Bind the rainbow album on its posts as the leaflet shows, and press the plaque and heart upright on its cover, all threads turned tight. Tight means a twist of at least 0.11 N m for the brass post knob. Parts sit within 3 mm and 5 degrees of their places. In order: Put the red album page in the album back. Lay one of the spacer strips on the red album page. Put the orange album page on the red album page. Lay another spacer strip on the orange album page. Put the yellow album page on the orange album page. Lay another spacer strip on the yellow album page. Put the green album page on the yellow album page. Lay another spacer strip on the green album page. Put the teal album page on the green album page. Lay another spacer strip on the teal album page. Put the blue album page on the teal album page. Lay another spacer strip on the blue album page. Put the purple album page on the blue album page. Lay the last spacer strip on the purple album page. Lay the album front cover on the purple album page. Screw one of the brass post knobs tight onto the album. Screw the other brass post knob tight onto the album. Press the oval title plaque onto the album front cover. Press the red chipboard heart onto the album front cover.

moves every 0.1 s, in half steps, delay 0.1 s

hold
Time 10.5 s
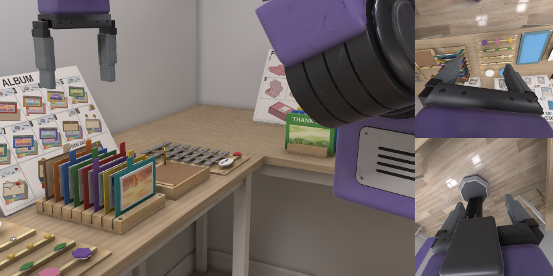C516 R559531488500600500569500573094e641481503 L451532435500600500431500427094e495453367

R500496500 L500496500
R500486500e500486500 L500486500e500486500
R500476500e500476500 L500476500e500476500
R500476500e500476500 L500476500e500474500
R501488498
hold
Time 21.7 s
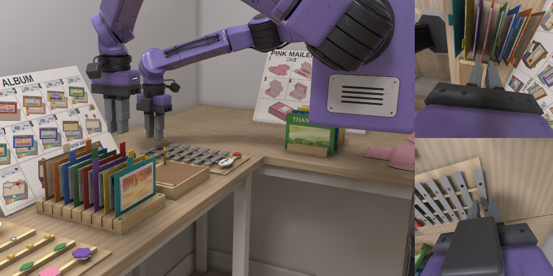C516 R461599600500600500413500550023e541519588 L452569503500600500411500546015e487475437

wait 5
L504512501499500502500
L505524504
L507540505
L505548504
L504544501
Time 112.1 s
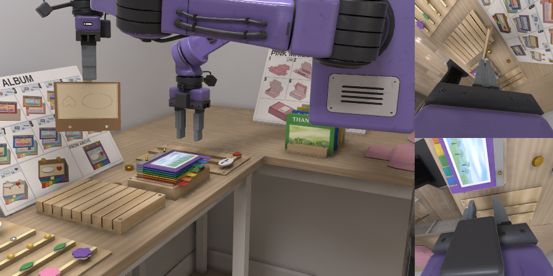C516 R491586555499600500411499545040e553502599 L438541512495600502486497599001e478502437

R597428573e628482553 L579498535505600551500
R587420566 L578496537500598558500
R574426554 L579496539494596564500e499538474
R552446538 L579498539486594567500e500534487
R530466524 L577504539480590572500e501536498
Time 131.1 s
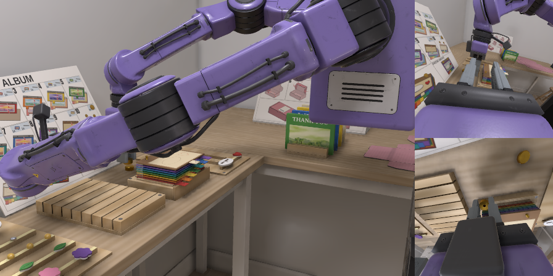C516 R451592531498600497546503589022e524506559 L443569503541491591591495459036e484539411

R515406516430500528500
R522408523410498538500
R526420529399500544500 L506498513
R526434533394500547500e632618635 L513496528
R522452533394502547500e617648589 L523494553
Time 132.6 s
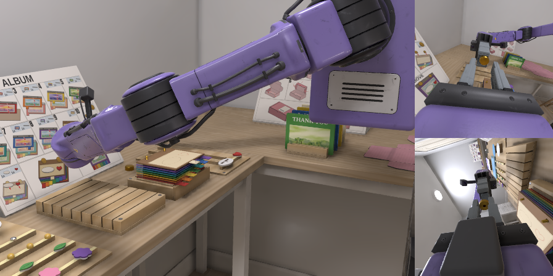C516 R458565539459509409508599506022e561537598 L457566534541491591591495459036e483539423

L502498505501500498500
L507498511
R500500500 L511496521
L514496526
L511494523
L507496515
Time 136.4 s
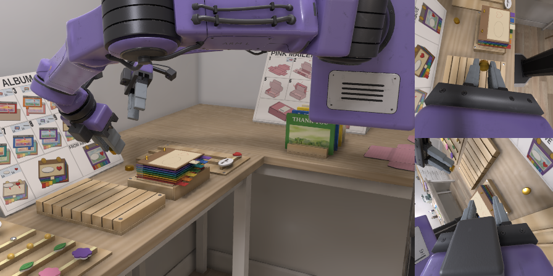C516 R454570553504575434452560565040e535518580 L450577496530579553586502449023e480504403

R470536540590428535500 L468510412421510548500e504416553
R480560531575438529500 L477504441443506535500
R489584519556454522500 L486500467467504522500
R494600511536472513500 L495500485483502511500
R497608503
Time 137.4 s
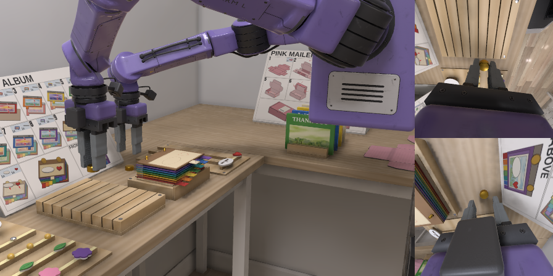C516 R448599561501600500411501546040e528521568 L444580477500600500582500442023e481487412

R501510498
hold
R500502500
hold
hold
R500506500
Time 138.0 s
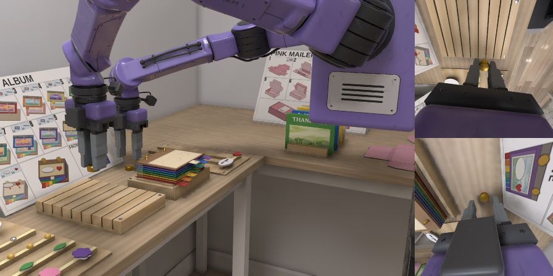C516 R448602561500600500411500546040e528523567 L444580477500600500582500442023e481487412

R500516500
R500528500
R499536502
R500536500
R501528498
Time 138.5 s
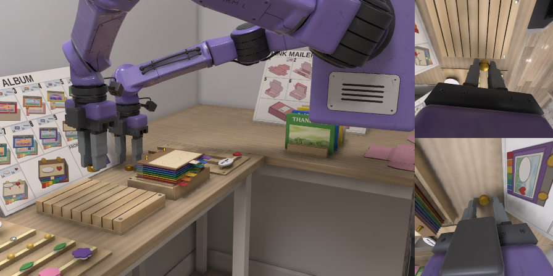C516 R448607561500600500411500545040e528525565 L445580477500600500582500442023e481487412

R500516500
hold
hold
hold
R502500501500500500460
hold
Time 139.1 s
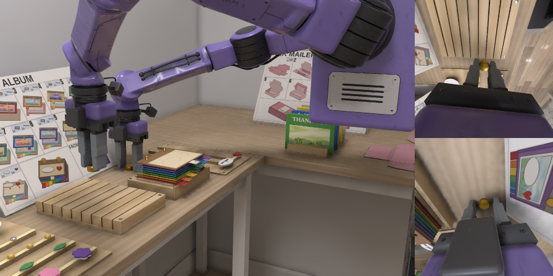C516 R448610561500600500411500546040e528528562 L445580477500600500582500442023e481487412

hold
hold
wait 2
R500488500
R500472500
R500448500500496500500
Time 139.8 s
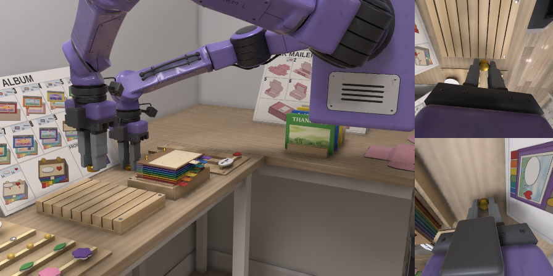C516 R448609561500600500411500546023e528527563 L444580477500600500582500442023e481487412

R503432499500488500500
R507420498500466500500
R517416495500440500500e517456553
R529420489500410500500e528464563
R539430486500390500500e533470563
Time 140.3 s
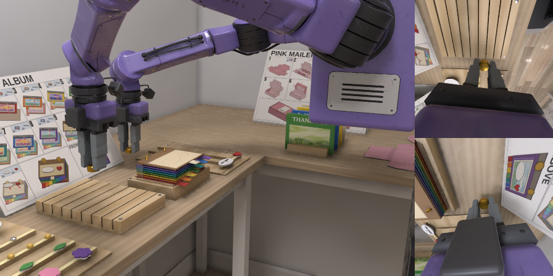C516 R449595561500600500404500529023e530518572 L444580477500600500582500442023e481486412

R549452484501378498500e536484558
R553470483499374497500
R556490480499372497500
R556498480499372497500e533512539
R556500480500372500500e533516538
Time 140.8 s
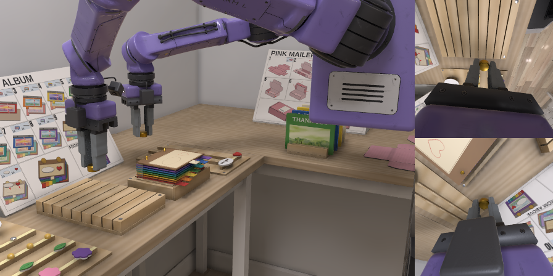C516 R459585557500600500417500444023e537514585 L445580477500600500582500442023e481487412

R556500480500374500500e536516536
R556500480500374500500e531516531
R556502482501376498500e532514529
R551500482501382498500e526516522
R546504485501392498500e525516520
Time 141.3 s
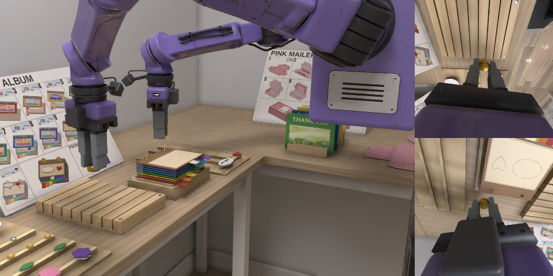C516 R471585553500600500499500400023e545518592 L445580477500600500582500442023e481486412

R535506487498418499500e519518513
R524510492498446499500
R514514497500474500500
R505512498
R503510499
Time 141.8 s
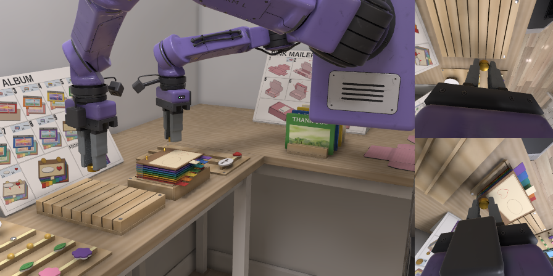C516 R478587551500600500554500416023e549521595 L445580477500600500582500442023e481486412

R500506500
hold
R500500500
hold
hold
hold
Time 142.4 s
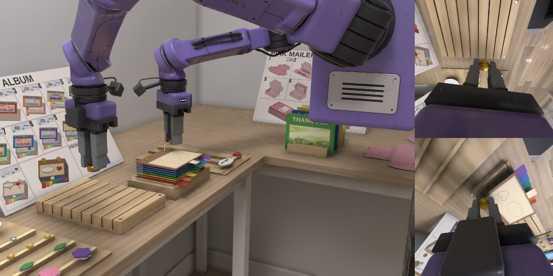C516 R479588550500600500554500416023e549521595 L445580477500600500582500442023e481486412

R495500496
R488500491
R478500486
R471500481
R474500484
R483502489
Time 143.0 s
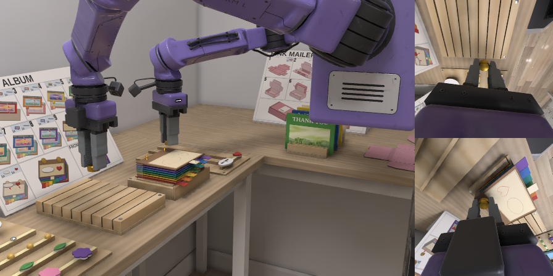C516 R475588548500600500554500416023e546521593 L445580477500600500582500442023e481486412

R491506495
R498512499
R501512498
R501510498
R500506500
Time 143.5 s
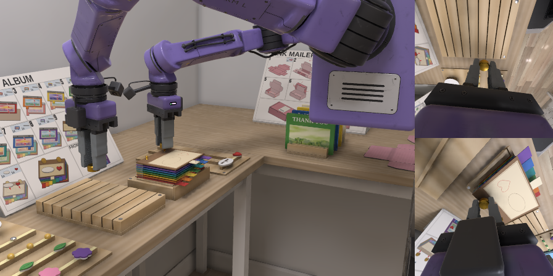C516 R473590547500600500554500416023e544522590 L445580477500600500582500442023e481486412

hold
hold
hold
hold
R500498500500524500506
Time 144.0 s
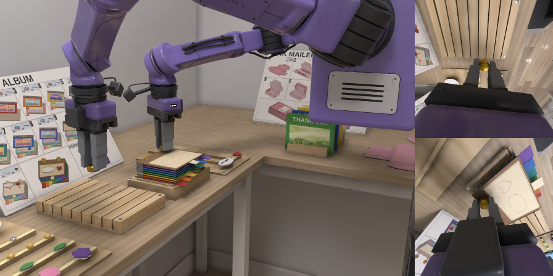C516 R473591547500600500554500416023e544522590 L444580477500600500582500442023e481486412

R500500500500568500500
R500502500500610500500
R500504500500630500500
R500506500500636500500
R500506500500636500500
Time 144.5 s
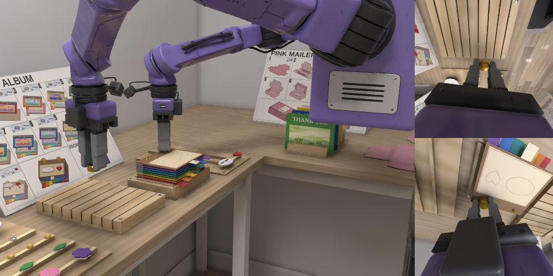C516 R473591547500600500494500400023e543518590 L445580477500600500582500442023e481486412

R500506500500638500500
R500504500500638500500
R500504500500638500500
R500504500500636500500
R500502500500636500500
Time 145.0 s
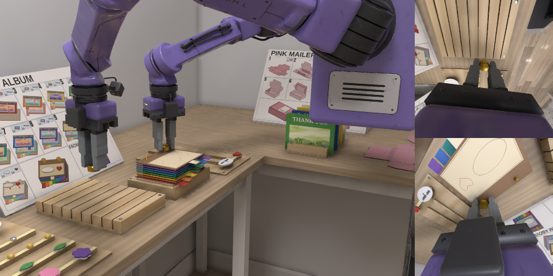C516 R473591547500600500410500456023e541510589 L445580477500600500582500442023e481486412

R500502500500638500500
R500502500500638500500
R500504500500638500500
R500504500500636500500
R500502500500636500500
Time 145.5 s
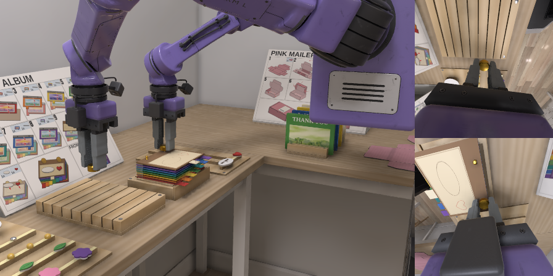C516 R473591547500600500417500555023e539501586 L445580477500600500582500442023e481486412

R500502500500638500500
R500502500500638500500
R500504500500638500500
R500502500500636500500
R500502500500636500500
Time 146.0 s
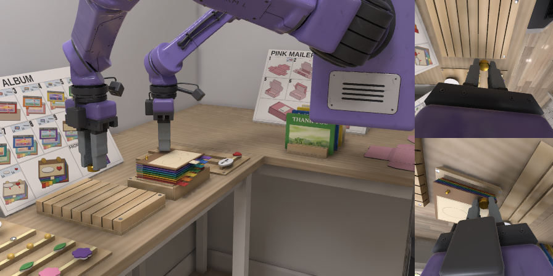C516 R473591547500600500506500600023e536491580 L445580477500600500582500442023e481486412

R500502500500636500500
R500502500500638500500
R500502500500638500500
R500502500500638500500
R500502500500636500500
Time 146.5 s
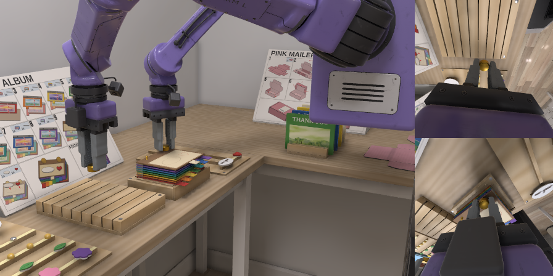C516 R473591547500600500589500545023e533483570 L445580477500600500582500442023e481486412

R500502500502612501500
R500502500502568501500
hold
hold
hold
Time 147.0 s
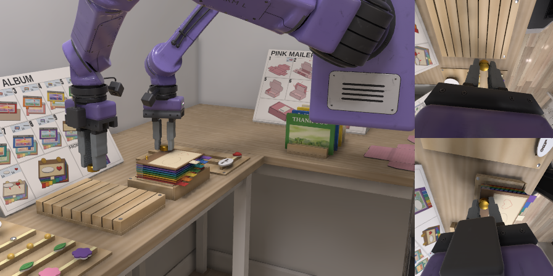C516 R473591547500600500599500485023e532478561 L445580477500600501582500442023e481486412

R502502501500450500510e504514529
R502502501500400500500
R502502501500364500500
R500500500500356500500e508534554
R500500500501354498500
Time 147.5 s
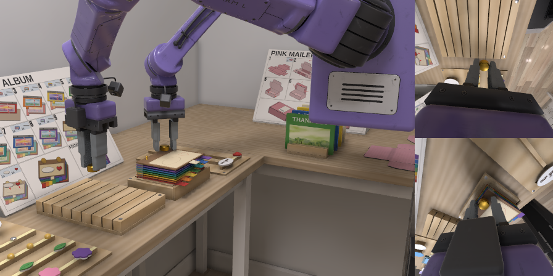C516 R473591547500600500591500541033e533481566 L444580477500600500582500442023e481487412

R500500500501356498500
R500500500500356500500e510538544
R498498499500356500500
R499500502500356500500
R499498502500356500500e511536534
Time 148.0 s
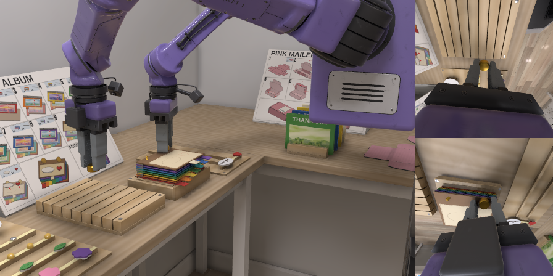C516 R473591547500600501504499600033e535488577 L444580477500600501582500442023e481486412

R502500501500356500500
R500498500500356500500e512542532
R500500500500356500500
R500500500501356498500
R500500500500356500500e507536517
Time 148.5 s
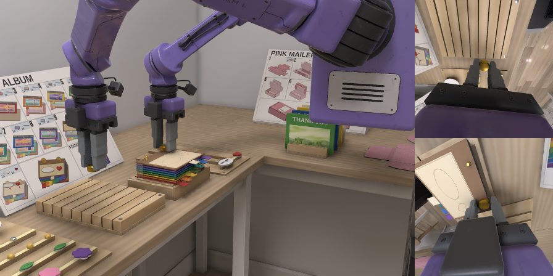C516 R473591547500600500413500549033e538496584 L445580477500600500582500442023e481486412

R500500500500354500500
R500500500500354500500e512536519
R502500501500356500500
R502500501500356500500e508536513
R500500500500356500500
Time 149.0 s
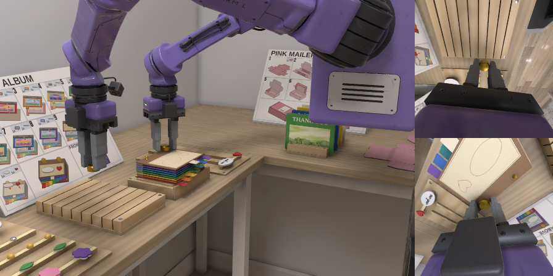C516 R473591547500600500417500444033e539504587 L445580477500600500582500442023e481487412

R500500500500356500500
R500500500500356500500e507530509 Le499500502
R500500500500356500500
R500500500500362500500
R500500500500404500500e505520504
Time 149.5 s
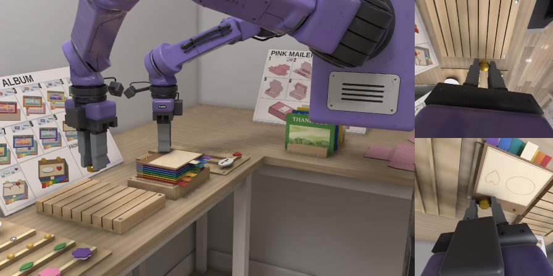C516 R473591547500600500511500401033e541510589 L444580477500600500582500442023e481486412

R500500500500450500500
hold
hold
hold
R501500498500550500485
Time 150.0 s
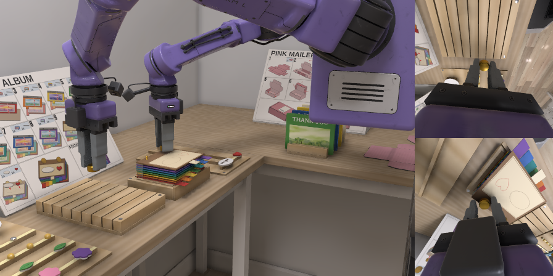C516 R473591547500600500543500410033e542513590 L444580477500600500582500442023e481486412

R501500498499598502500e498480499
R500500500499634502500
R500500500500644500500e494474494
R500500500500646500500
R500500500500646500500e495470492
